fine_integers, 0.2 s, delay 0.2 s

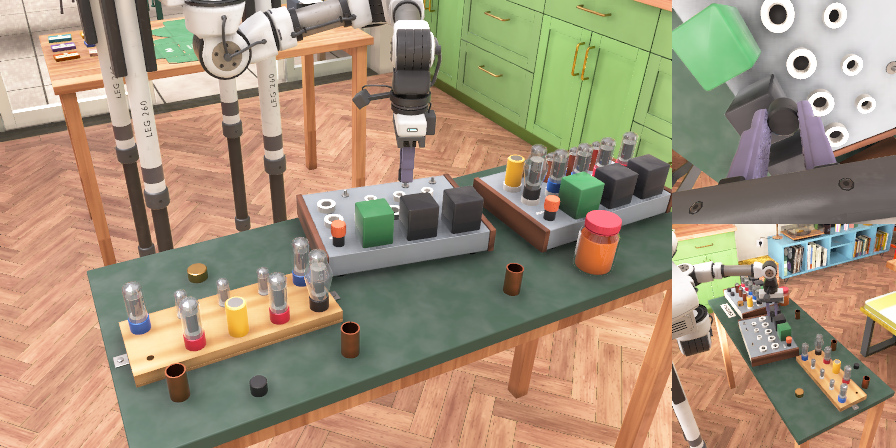R 664 168 165, 0 -1 -100, -86 51 -1, 24. Base. Camera 1504 -473 729, -73 42 -54, 51 86 -1
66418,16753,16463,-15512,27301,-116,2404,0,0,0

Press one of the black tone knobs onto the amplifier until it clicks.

61079,25120,16414,-17263,26245,17,17,-13,1,0
